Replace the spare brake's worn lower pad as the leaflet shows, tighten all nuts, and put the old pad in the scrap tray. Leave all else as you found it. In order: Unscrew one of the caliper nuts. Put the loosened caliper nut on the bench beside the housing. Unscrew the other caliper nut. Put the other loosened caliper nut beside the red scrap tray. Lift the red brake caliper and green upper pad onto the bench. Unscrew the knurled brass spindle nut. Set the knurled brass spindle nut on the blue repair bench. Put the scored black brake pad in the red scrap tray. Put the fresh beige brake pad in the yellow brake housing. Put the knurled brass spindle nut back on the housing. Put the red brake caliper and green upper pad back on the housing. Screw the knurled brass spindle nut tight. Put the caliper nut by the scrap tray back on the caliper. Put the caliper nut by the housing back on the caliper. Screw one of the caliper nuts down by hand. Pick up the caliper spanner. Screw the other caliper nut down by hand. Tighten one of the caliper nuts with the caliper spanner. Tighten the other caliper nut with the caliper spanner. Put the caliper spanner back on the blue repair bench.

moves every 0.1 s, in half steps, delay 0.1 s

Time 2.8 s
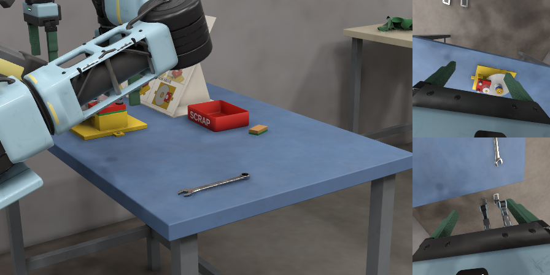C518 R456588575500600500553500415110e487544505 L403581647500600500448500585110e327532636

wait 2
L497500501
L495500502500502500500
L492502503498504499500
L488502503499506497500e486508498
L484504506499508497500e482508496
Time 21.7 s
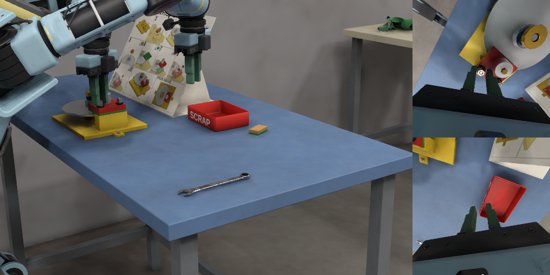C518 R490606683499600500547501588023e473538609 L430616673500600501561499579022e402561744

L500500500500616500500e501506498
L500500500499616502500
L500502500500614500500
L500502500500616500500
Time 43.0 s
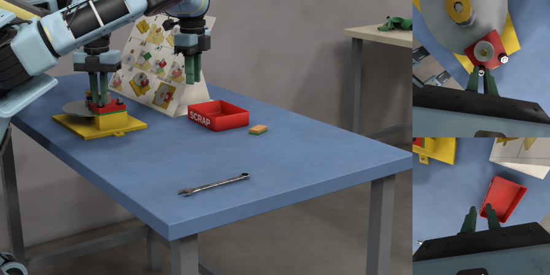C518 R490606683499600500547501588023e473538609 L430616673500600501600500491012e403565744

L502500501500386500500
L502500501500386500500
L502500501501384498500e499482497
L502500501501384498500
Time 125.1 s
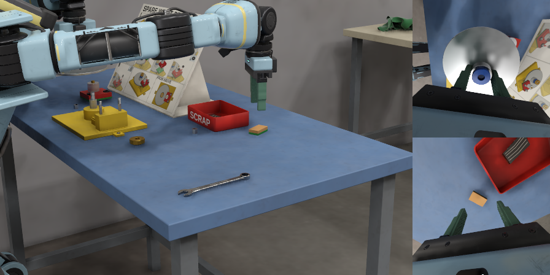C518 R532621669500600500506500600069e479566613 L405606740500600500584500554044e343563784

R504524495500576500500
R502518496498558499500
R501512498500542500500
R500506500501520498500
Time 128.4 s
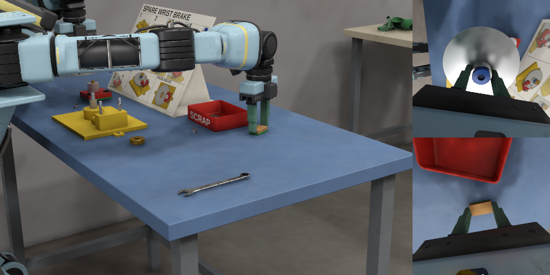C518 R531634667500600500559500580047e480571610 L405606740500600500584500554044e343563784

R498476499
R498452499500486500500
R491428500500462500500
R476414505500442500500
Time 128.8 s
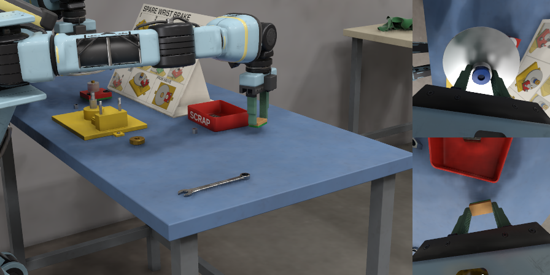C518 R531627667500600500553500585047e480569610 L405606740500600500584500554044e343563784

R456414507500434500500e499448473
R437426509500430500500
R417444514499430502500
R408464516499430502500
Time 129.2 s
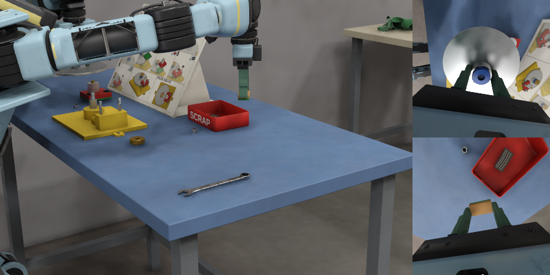C518 R520610669501600500505500600047e480559604 L404606740500600500584500554044e343563784

R401478518499430502500
R396490518501430503500
R395496520501430503500
R397498520499430502500
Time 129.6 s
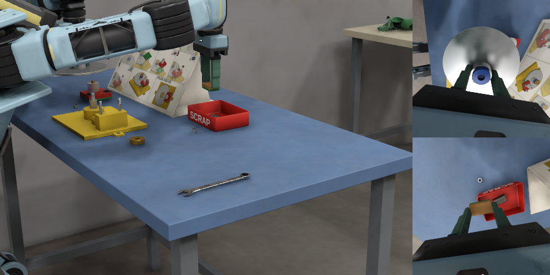C518 R498606673500600500454500589047e480556598 L405606740500600500584500554044e343563784

R397500520499430502500
R396500518501430503500e498492514
R395500520501430503500
R398500519500432500500
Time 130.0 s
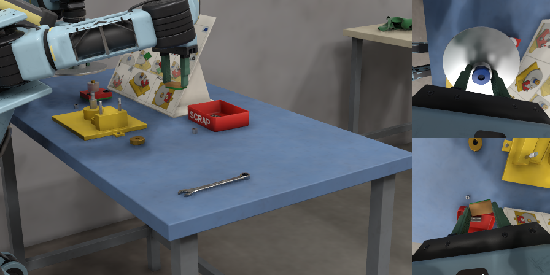C518 R476606677500600500415500553047e479555599 L405606740500600500584500554044e343563784

R398500519500432500500
R396498518499430502500
R396498518499430502500
R398500519501432503500
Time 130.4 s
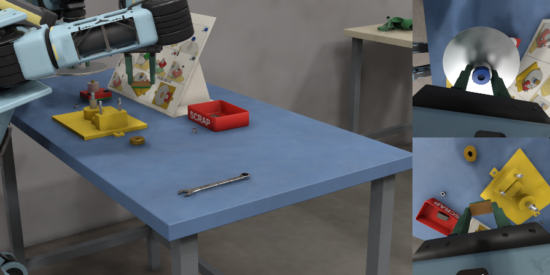C518 R454606681500600500400500503047e478554606 L405606740500600500584500554044e343563784

R402502518501434503500e487494553
R415508515500438500500
R432518512500448500500
R456534507499466502500
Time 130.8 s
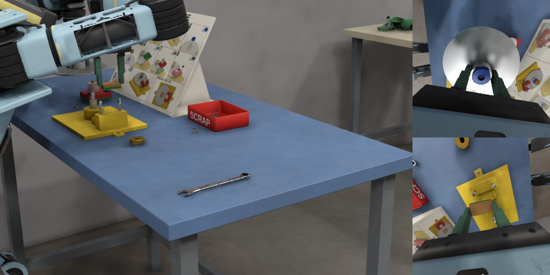C518 R434607684501600500410500456047e476553618 L404606740500600500584500554044e343564784

R481552503499486502500
R496560500502496501500
R501558498
R501546498
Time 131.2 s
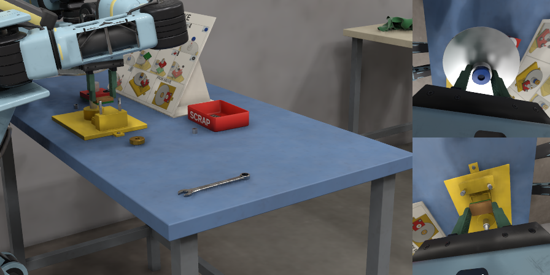C518 R430618685500600500416500446047e476560623 L405606740500600500584500554044e343563784

R500532500
R498518499
hold
hold
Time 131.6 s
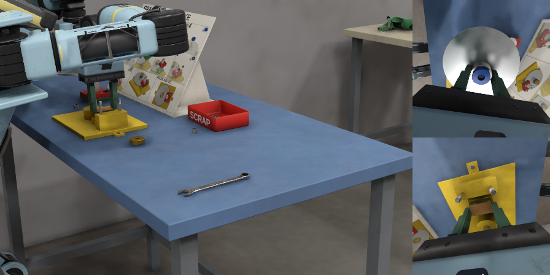C518 R430625685500600500415500447047e476564623 L405606740500600500584500554044e343563784

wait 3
R500502500
R501504503
R499508502
R500510500500502500500
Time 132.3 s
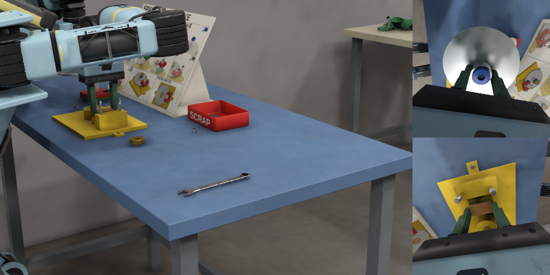C518 R430625685500600500415500447047e476565623 L405606740500600500584500554044e343564784

R501510498
R501510498500500500500
hold
R500502500
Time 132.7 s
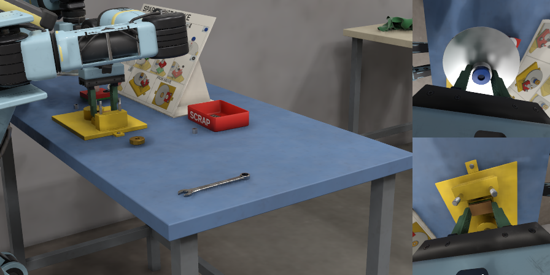C518 R430627685500600500415500447047e476566623 L404606740500600500584500554044e343564784

hold
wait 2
R500502500500500500514
hold
hold
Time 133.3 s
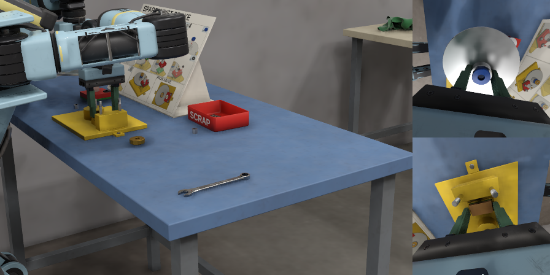C518 R430628685500600500415500447060e476566623 L404606740500600500584500554044e343564784

hold
R498492499
R498482499
R500466500
R500450500
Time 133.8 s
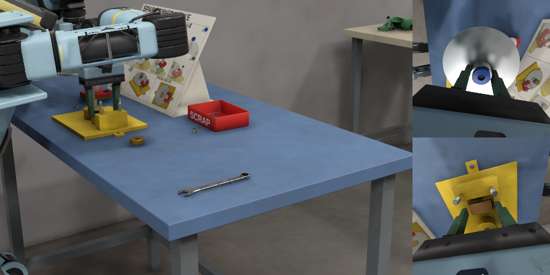C518 R430626685500600500415500447061e476565623 L405606740500600500584500554044e343564784

R501438498e495458496
R501430498
R507436488500480500500
R521454468500442500500
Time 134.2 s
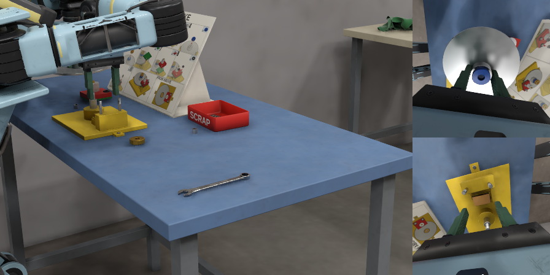C518 R430613685500600500415500447061e475557622 L405606740500600501584499554044e343562784

R532468451500414500500 L505490489
R540486439500404500500 L511490470
R544496434500402500500 L521492446
R544500434500402500500 L531492420
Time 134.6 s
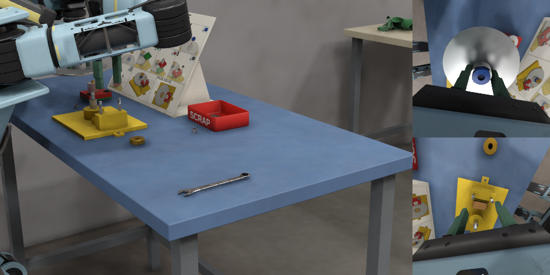C518 R437606676500600500456500410061e478557611 L405606738500600500584500554044e345562784

R544504434500402500500 L537492401500502500500
R544508434498404499500e505524419 L539492395
R541518437500404500500e498524425 L538492399
R538530443500402500500e495528426 L535494406e585484446
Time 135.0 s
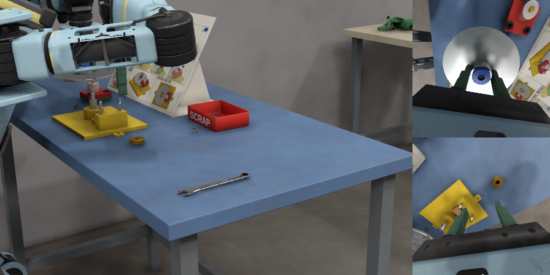C518 R447607662500600500527500404061e481563593 L414606718500600501585499553044e366561777

R532542453500404500500e492532440 L529500423e570486454
R522556464498408499500e494536454 L520512445e546504465
R514558478498418499500e495534467 L511516470e527510483
R507552488500430500500 L505510489e509506495
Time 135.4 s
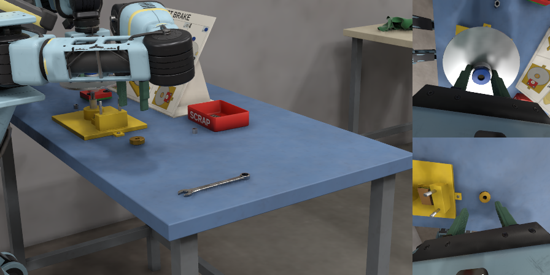C518 R454616651499600500583500444061e480570579 L420608701500600501585499553044e382560767

R502542495500446500500 L501502498
R500532496500460500500 L497498501
R501518498500474500500
R500506500
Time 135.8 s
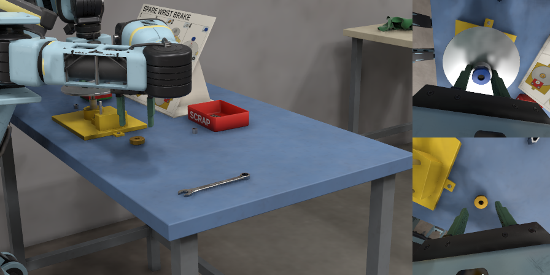C518 R455625650499600500599501484061e479575576 L421611700500600501585499553044e383562766

hold
hold
hold
hold
R498512499500500500491 L499494497
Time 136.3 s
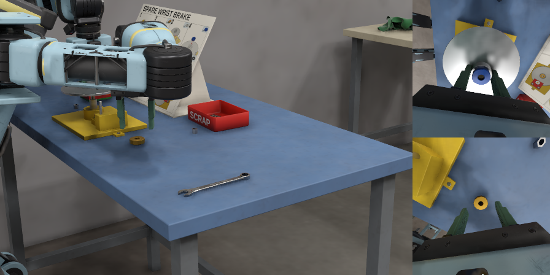C518 R455626650499600500599501488061e479576577 L421611700500600501585499553044e383562766

R498524499 L499498497
R498534499 L499506497
R498536499501502498500 L498514499
R498530499 L498522499
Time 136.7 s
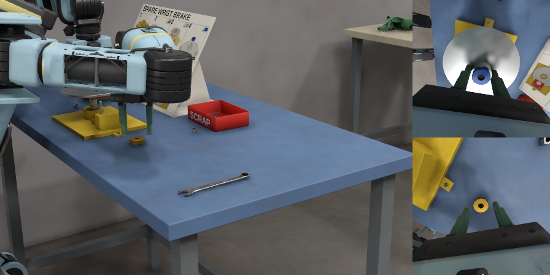C518 R455631650499600499599501488052e479578577 L421612700500600501585499553044e383562766

R498518499 L498528499e498512504
L498532499e498514504
R500502500 L498530499499500502500e498516504
L498522499e503516499
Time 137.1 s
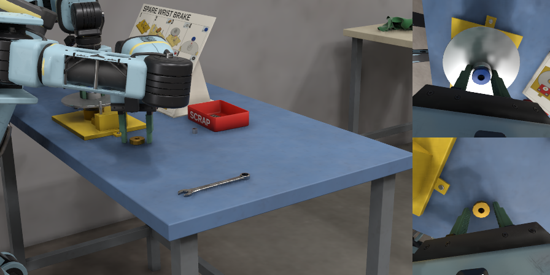C518 R455635650500600499599500488052e478580576 L421620700500600501585499553044e383566767

L501512498e503510499
L498504499e500504500
L500494500e497496503
Le500496500
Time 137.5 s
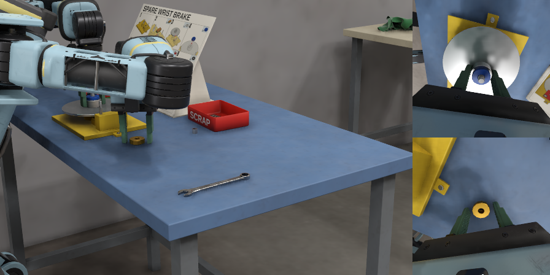C518 R455635650500600500599500488052e478581576 L421624700500600501585500553044e384569767

hold
hold
hold
hold
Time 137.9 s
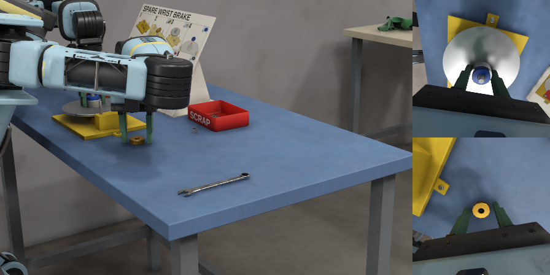C518 R455635650500600500599500488052e478581576 L421624700499600501585500553044e384569767

R498500499500500500460 L498502499500500500540
R498500499500500500460 L498502499498500499540
R500500500500500500460 L500502500498500499540
R500500500500500500490 L500500500500500500540
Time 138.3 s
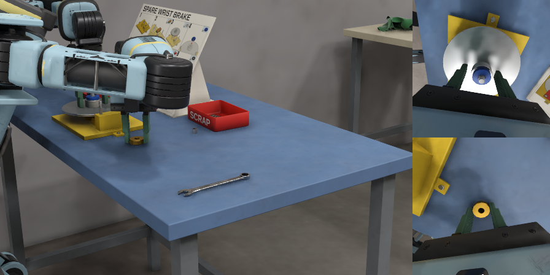C518 R455635650500600500599500488036e478581576 L421624700500600500585500553075e383570767

R500500500500500500490 L500500500502500501528
R500500500502500501490
hold
hold
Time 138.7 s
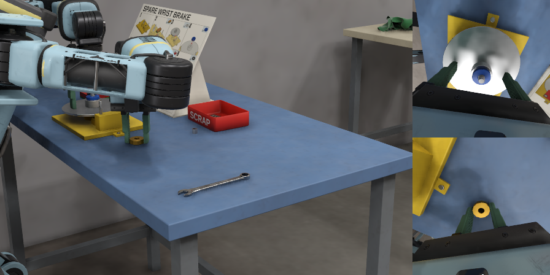C518 R455635650500600500599500488036e478581576 L421624700499600501585500553103e384569767

L500498500
R500494500 L500482500
R500486500 L500462500
R500476500 L500436500e495458502
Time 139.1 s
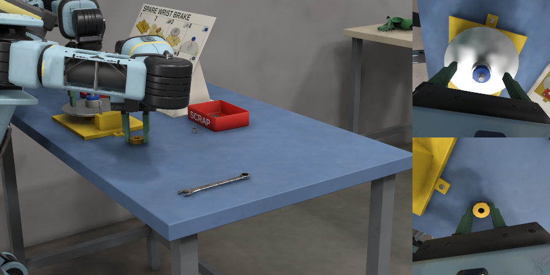C518 R455634650500600500599500488036e478580576 L421620700500600501585500553103e384567767

R500464500 L499420506
R497436507498492499500 L496430540
R491414516498482499500e509452528 L490458578
R478408534500476500500 L486480603
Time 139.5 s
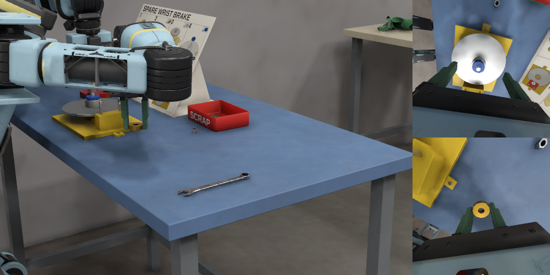C518 R454621651500600500600500494036e479573579 L420607708500600501585500553103e377560771

R466418553499474502500 L484494611
R457438568499476502500 L486500612e413510545
R450458579500476500500 L486502612e414504537
R443476586500476500500 L485500614e416510531
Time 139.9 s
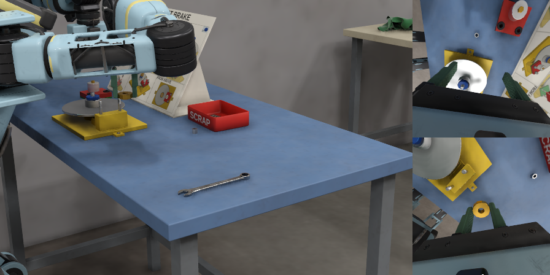C518 R446608663499600500599501510036e481567592 L416606729500600500585500553103e362562779

R441490590500476500500 L484502611e424512524
R441496590500476500500 L486510607503498499500
R441498590503476499500 L487522599
R443502586503476499500 L489540574
